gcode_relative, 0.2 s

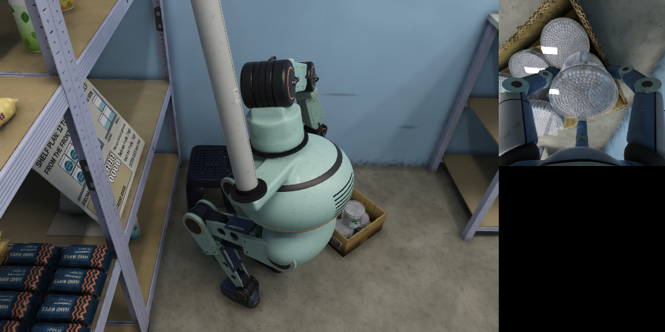R 54 -498 148, 0 -1 -100, 17 -99 1, 83, tips 0 -48 147, 45 26 147, -42 25 147. Base. Camera -489 778 1393, 42 -62 -66, -82 -58 2

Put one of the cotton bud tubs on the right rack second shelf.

G91 G1 X0.0 Y0.0 Z0.0 A0.0 B0.0 C0.0 S65.2
M100 (thumb) 0.0 11.0 -1.1
M100 (index) -13.6 -7.7 -2.2
M100 (middle) 14.3 -8.3 -3.1
